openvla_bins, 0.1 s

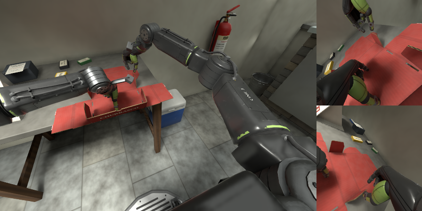R -144 -196 638, -9 64 76, -83 -47 29, 14, tips 14 26 124, 15 67 126, 6 43 75, -10 40 66, -22 39 60. L -204 -21 591, 1 69 72, 24 70 -67, 58, tips 15 3 125, 15 -96 126, 6 -44 66, -10 -42 59, -21 -41 53. Base. Camera 425, 0 -70 -72

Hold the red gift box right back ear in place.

129 127 131 140 118 110 46 128 130 128 128 126 128 128 128 128 128 128 128 128 128 128 128 128 128 128 128 128 115 128 128 128 128 127 128 128 128 129 128 128 129 128 129 129 128 128 128
